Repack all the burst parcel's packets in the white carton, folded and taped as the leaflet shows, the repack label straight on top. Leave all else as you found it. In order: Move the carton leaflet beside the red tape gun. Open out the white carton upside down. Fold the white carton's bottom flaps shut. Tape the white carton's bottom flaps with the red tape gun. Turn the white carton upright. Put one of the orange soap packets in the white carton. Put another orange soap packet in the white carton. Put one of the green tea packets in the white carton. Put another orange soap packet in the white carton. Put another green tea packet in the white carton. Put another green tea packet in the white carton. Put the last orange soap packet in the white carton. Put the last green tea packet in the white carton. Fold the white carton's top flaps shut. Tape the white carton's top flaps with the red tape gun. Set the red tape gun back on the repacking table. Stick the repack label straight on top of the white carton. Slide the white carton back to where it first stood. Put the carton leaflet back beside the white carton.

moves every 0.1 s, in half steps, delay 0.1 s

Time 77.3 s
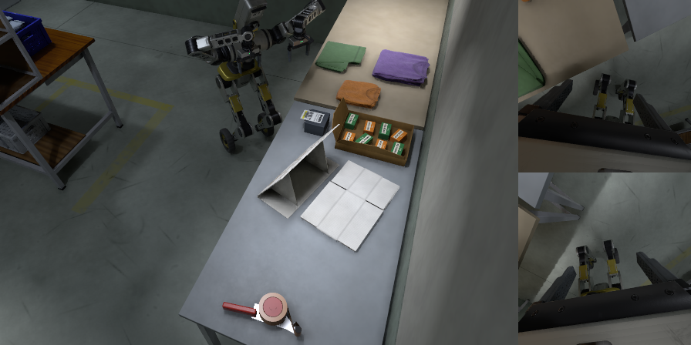C551 R477800684500600500412500452110e406758678 L547801710500600500412500452110e577759774

hold
R500498500 L500498500
R500490500e500490500 L500490500e500490500
R500480500e500480500 L500480500e500480500
R500470500e500470500 L500472500e500470500
R500464500e500464500 L500464500e500464500
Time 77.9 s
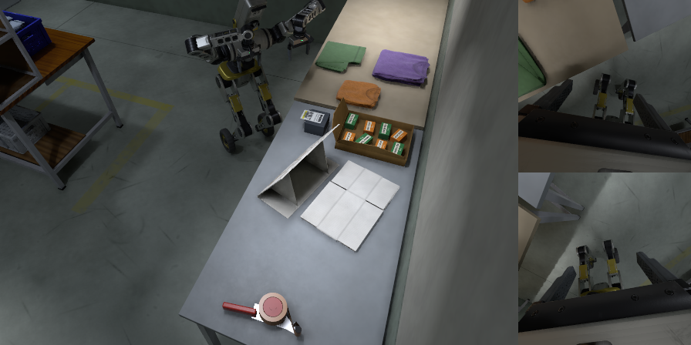C551 R477798684500600500412500452110e406756678 L547799710500600500412500452110e577757774

R500456500e500458500 L500454500e500458500
R500448500e501456502 L500446500e497454499
R500452500e501456502 L500452500e497456499
R500458500e500458500 L500460500e500460500
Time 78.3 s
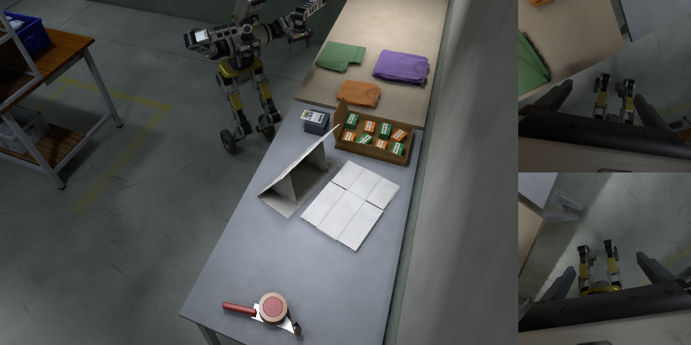C551 R476788684500600500412500452110e406747678 L547789709500600500412500452110e577749774

R500460500e500460500 L500462500e502460499
R500460500e500460500 L500460500e500460500
R500458500e500460500 L500458500e500460500
R500460500e500460500 L500460500e500460500
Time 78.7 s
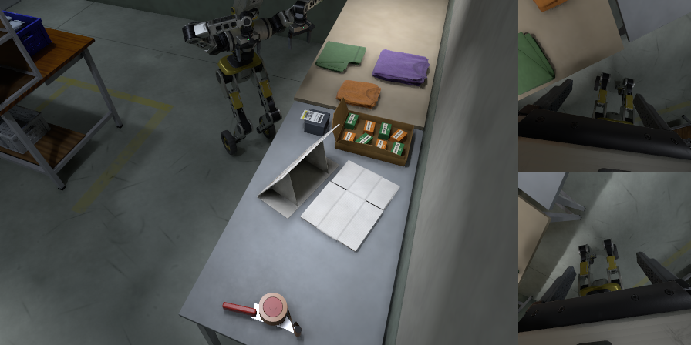C551 R476779684500600500412500452110e406738678 L547780710500600500412500452110e577740774

R500462500e500460500 L500462500e500460500
R500460500e500460500 L500460500e500460500
R500460500e500460500 L500460500e500460500
R500462500e500460500 L500462500e500460500
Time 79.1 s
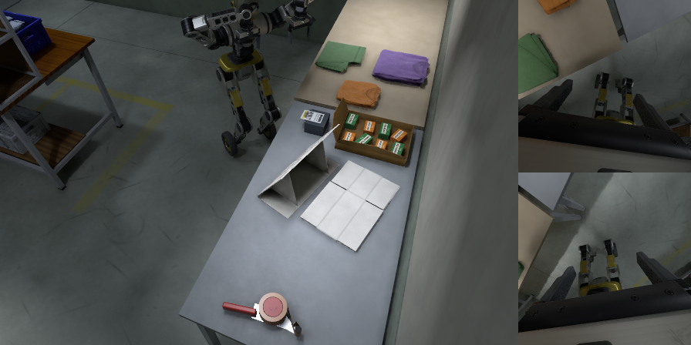C551 R476769684500600500412500452110e406727678 L547770709500600500412500452110e577729774

R500460500e500460500 L500460500e500460500
R500460500e500460500 L500460500e500460500
R500460500e500460500 L500460500e500460500
R500464500e499460498 L500462500e500460500
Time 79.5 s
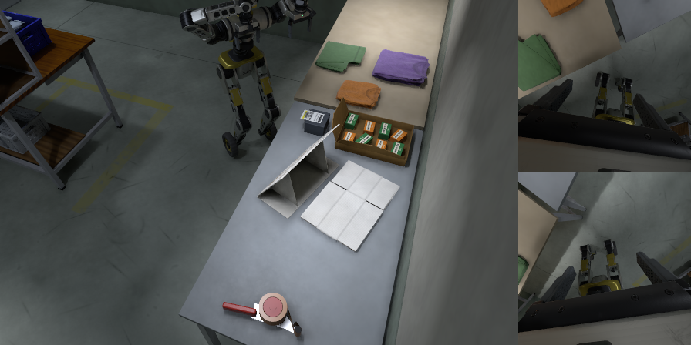C551 R476760684500600500412500452110e406718678 L547762710500600500412500452110e577720774

R500460500e500460500 L500460500e500458500
R500460500e500460500 L500460500e500460500
R500458500e500460500 L500458500e500460500
R500460500e500460500 L500460500e500460500
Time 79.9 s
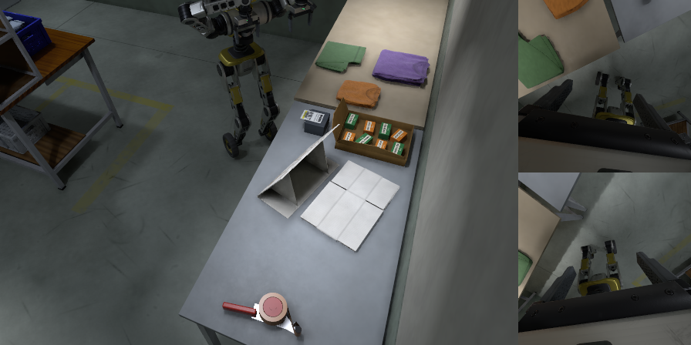C551 R476753684500600500412500452110e406712678 L547754710500600500412500452110e577713774

R500460500e500460500 L500462500e500460500
R500462500e500460500 L500462500e500460500
R500464500e500460500 L500464500e502460499
R500470500e499462498 L500470500e503462501
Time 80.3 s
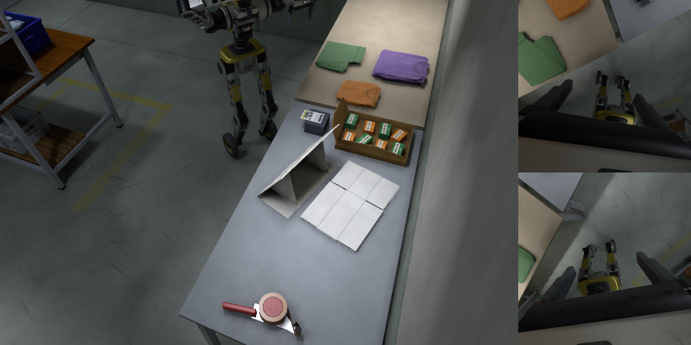C551 R476744684500600500412500452110e406703678 L547745709500600500412500452110e577705774

R500478500e499470498 L500478500e503472501
R500488500e499484498 L500488500e503486501
hold
hold
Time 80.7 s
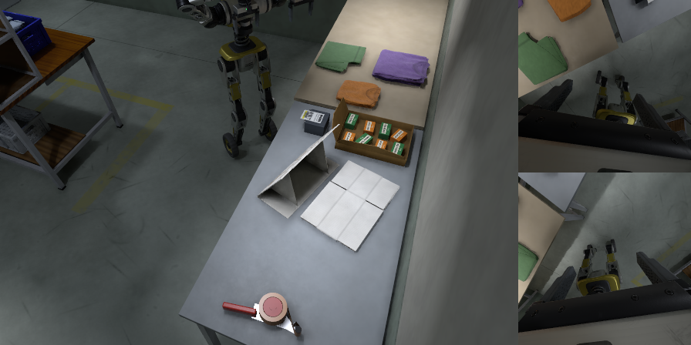C551 R476739684500600500412500452110e406697678 L547741710500600500412500452110e577699774

hold
hold
B501500498
B505500493
B510500485
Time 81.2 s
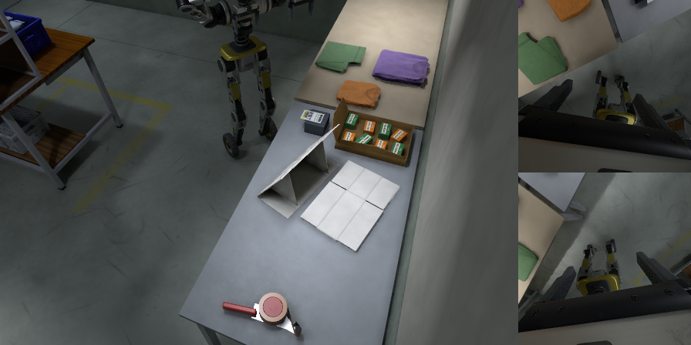C551 R476739684500600500412500452110e405697678 L547741709500600500412500452110e577699774

B515500477
B520499469
R499500498 L499500498 B526499462
B530499455
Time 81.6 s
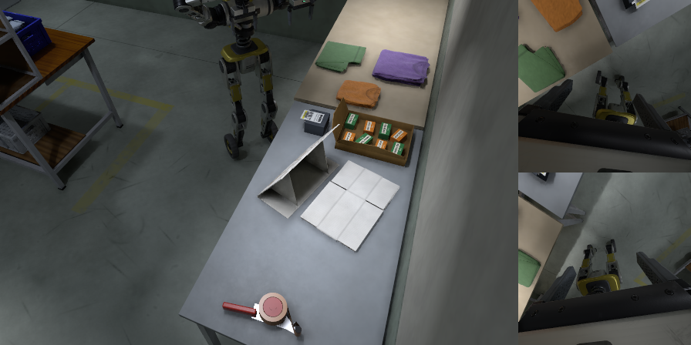C551 R472739676500600500408500461110e401697676 L545740694500600500408500461110e581699755

B534499448
B538498442
L499500498 B542497437
B546497432
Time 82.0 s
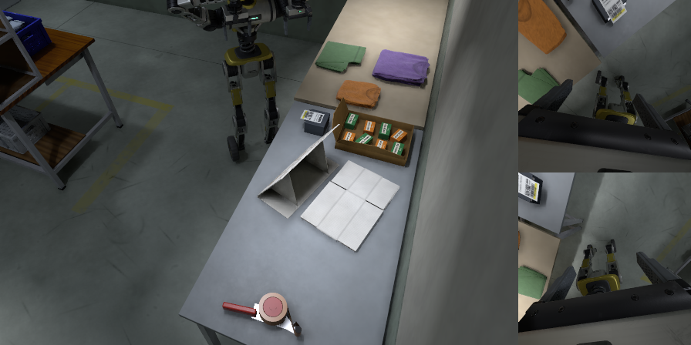C551 R464739663500600500403500475110e395697674 L539740671500600500403500475110e584699730

B548497427
B550497423
R498500501 B552496421
B554496419
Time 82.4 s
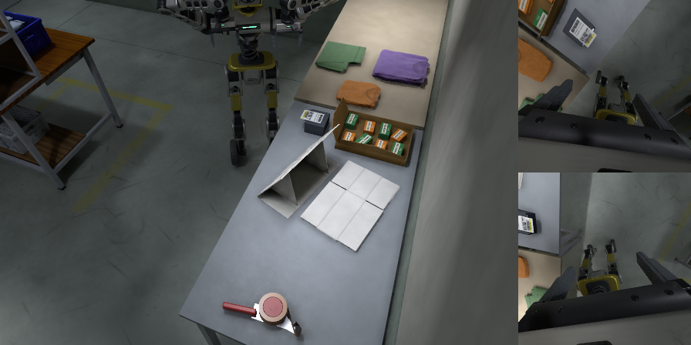C551 R447739644500600500400500500110e381697672 L521741633500600500400500500110e578699675

L497500499 B555496417
B555496416
B555495417
B555495418
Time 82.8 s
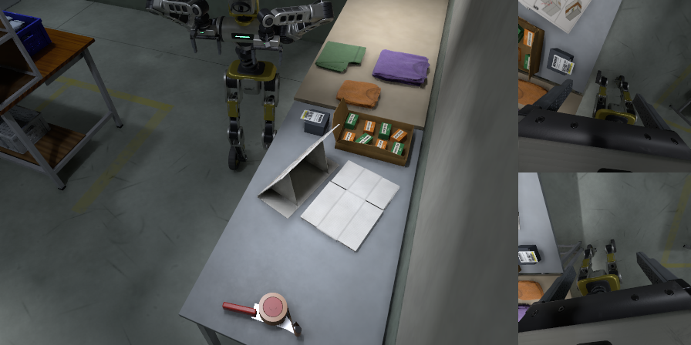C551 R428739632500600500402500522110e371697673 L497741604500600500402500522110e565699639

B553496419
B551497421
B550497425
B548497429
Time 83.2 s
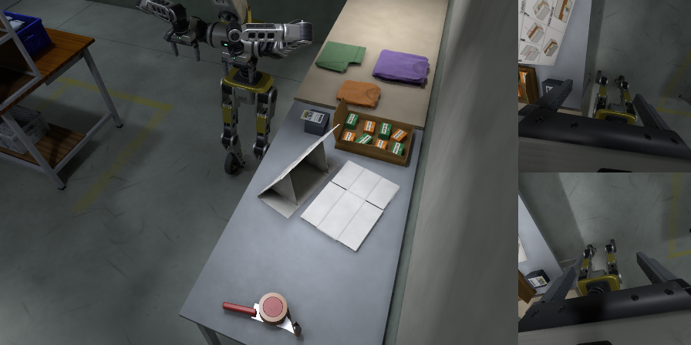C551 R401739623500600500412500547110e357697679 L461741578500600500412500547110e531699588

B544497433
B540497438
B537498444
B533499450
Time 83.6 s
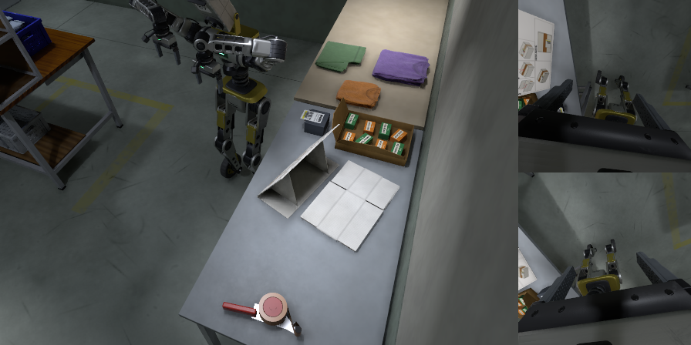C551 R384739621500600500421500561110e350697683 L435741567500600500421500561110e510699568

L502500499 B528499457
B524499464
B519499471
B514500479
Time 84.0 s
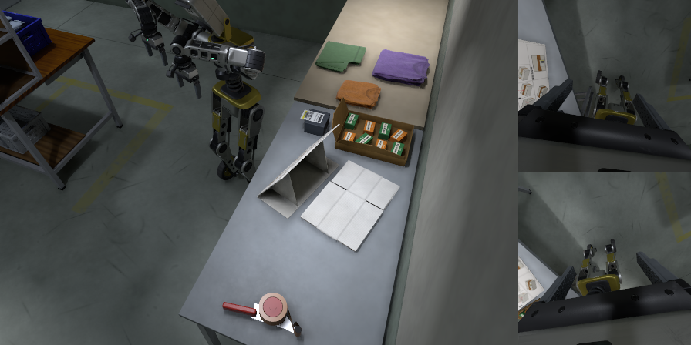C551 R370739622500600500430500571110e345697689 L414741561500600500430500571110e484699550

R502500499 B508500487
L504498500 B504500495
B504500504
B509500512
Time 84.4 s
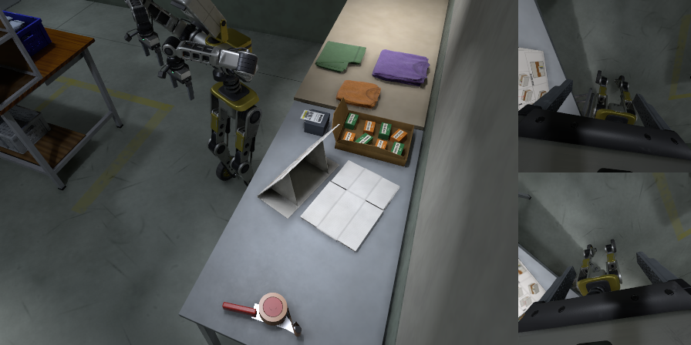C551 R368739622500600500431500572110e343697688 L411740560500600500431500572110e481699547

B517501521
B525501529
B532501537
R500500496 L501502497 B538501545
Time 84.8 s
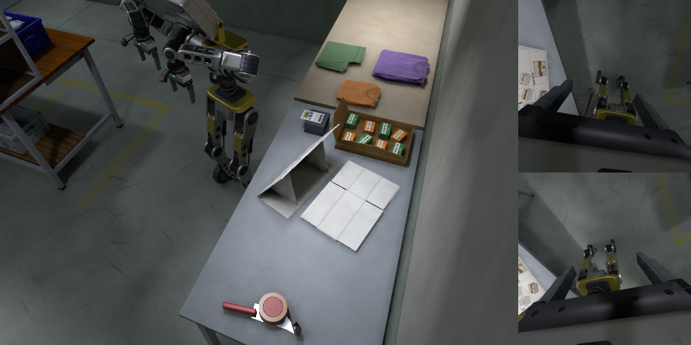C551 R364739608500600500425500567110e334697673 L412740550500600500425500567110e483699543

B543502553
B548503559
B553503564
B557503570
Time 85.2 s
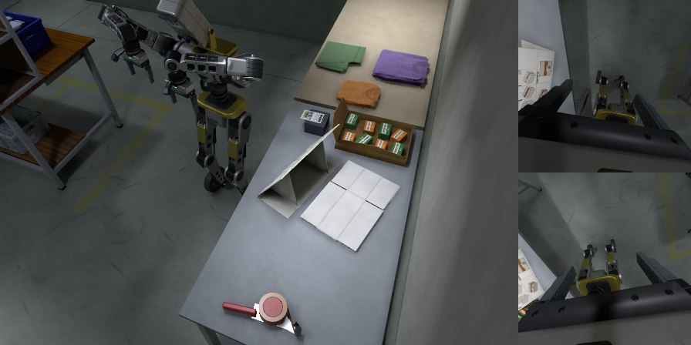C551 R360739579500600500415500553110e319697637 L417740530500600500415500553110e488699536

B561504574
B564505578
B566505580
B567505582
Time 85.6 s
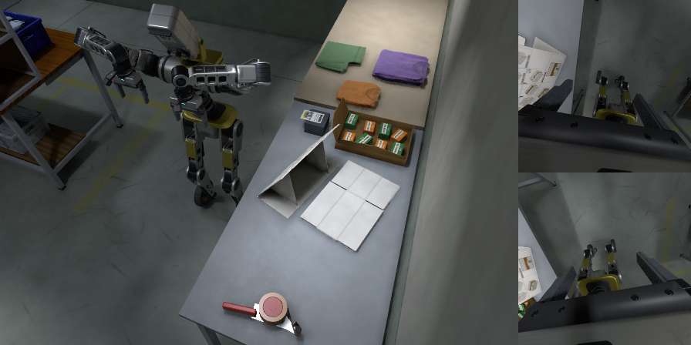C551 R361739545500600500406500534110e310697600 L427741509500600500406500534110e494699529

B567505582
B567505582
L503500501 B567505581
B565505580
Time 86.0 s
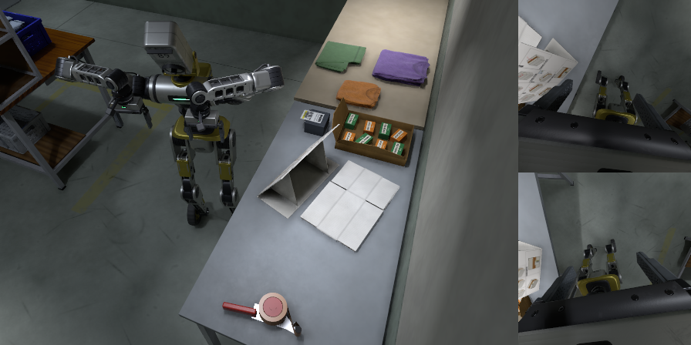C551 R372739504500600500401500510110e309697546 L445741486500600500401500510110e505699522

B562505577
B559504573
B556504568
B551503562
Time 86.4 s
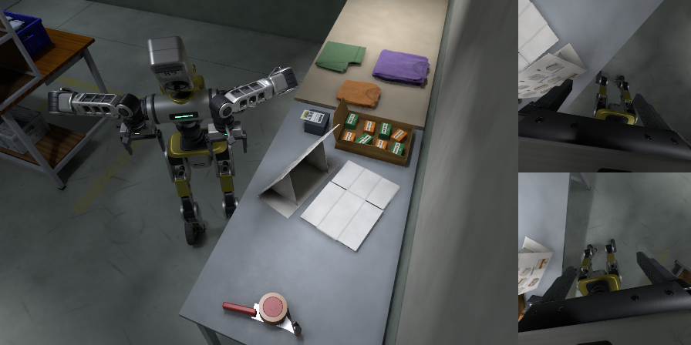C551 R391739471500600500401500487110e320697496 L466741469500600500401500487110e516699518

L500500500 B546502556
B540502549
B535501542
B528501534
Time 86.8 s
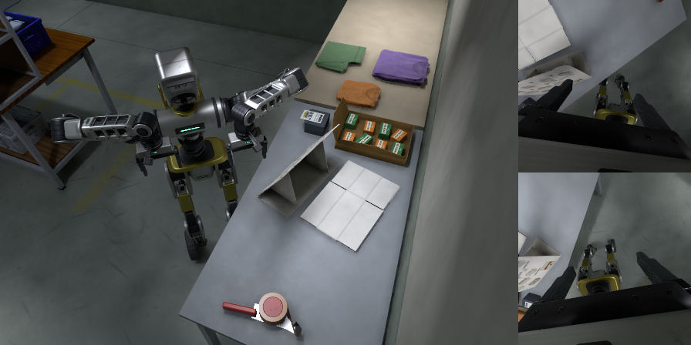C551 R410739448500600500405500470110e339697455 L485741459500600500405500470110e526699517

B521500526
L498498501 B514500518
R497500504 L496498502 B507500509
R496500502 B502500505
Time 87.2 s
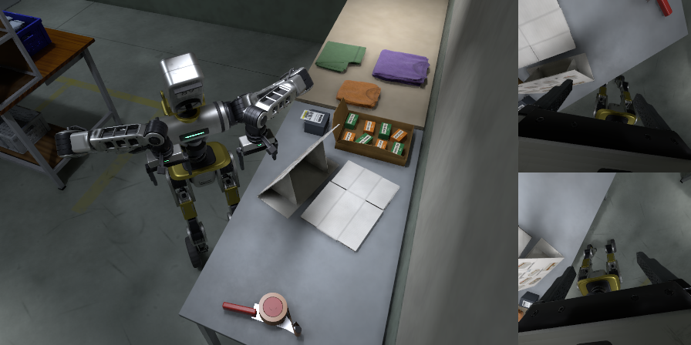C551 R417739441500600500407500465110e346697445 L491741457500600500406500465110e529699517

B501500510
B501500521
B502500533
B502500543
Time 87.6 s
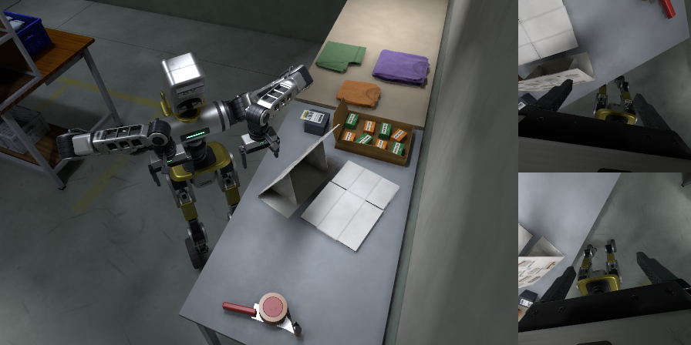C551 R421739441500600500408500461110e348697442 L493740460500600500408500461110e530699520

R503500501 L503500501 B503500551
B503500559
B504500566
L501500502 B504500571
